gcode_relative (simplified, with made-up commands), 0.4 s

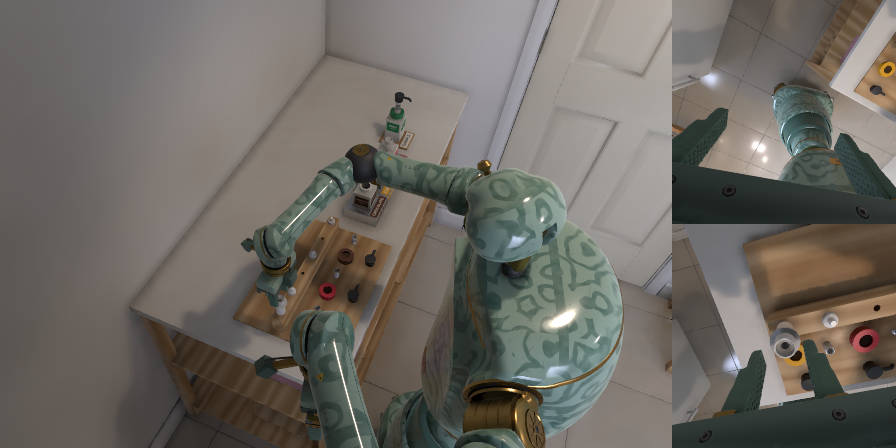R 510 -118 155, 0 0 -100, -25 -97 0, 39. L 350 218 408, 0 0 -100, 0 -100 0, 110. Base. Camera 300 562 1292, 7 -63 -77, -99 -15 3

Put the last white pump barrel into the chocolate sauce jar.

T1 G91 G1 X-0.2 Y-0.5 Z-21.6
